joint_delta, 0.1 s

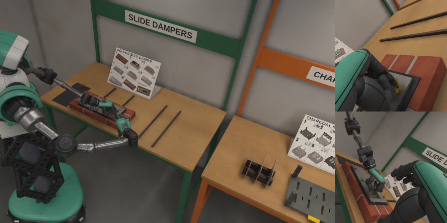R joints 48 54 -42 58 -39 95 85, 475 -300 239, -1 65 -76, 0 76 65, 96, tips 15 -8 124, 21 102 125, 4 103 125, -13 103 121, -27 98 105. L joints 42 25 -71 92 -5 -54 74, 537 -7 73, 31 -13 -94, -94 12 -32, 0, tips 21 -44 80, 17 -50 125, 6 -44 74, -10 -40 66, -22 -39 60. Torso joints 349. Base. Camera 119 -1430 1397, 39 64 -66, 88 -46 8

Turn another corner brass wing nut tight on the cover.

R497503501504502499499501t500500500m500501500r500501501l499503498 L484487494523476473510500t500500500i501502500m500500500r500500500l500500500 B500500500
